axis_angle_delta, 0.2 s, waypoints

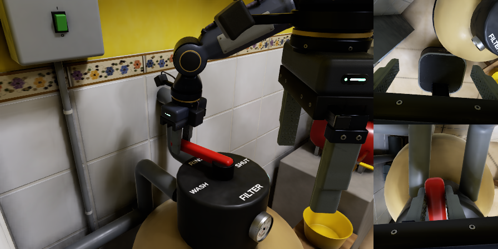R 666 -213 880, 10 -7 -99, -58 -81 0, 26. L 504 102 1046, 0 0 -100, 0 -100 0, 110. Camera 613 351 1203, 6 -90 -42, -100 -7 0

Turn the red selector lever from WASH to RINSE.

right position: -1.0 -1.2 0.0; rotation: 0.00 0.01 -1.00 7.5; gripper: 0.0
left position: 0.0 0.0 0.0; rotation: 0.01 -1.00 0.06 0.1
